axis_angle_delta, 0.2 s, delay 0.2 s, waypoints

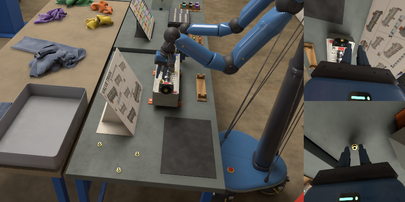R 570 -216 30, 0 0 -100, 27 96 0, 28. L 576 350 249, 17 5 -98, 95 26 18, 19. Base. Camera 291 1520 1057, 21 -75 -63, -96 -29 4

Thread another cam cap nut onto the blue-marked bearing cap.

right position: 0.2 0.1 -1.8; rotation: 0.10 0.11 0.99 0.8
left position: 0.0 -0.1 -0.1
base: 0.0 0.0 0.0
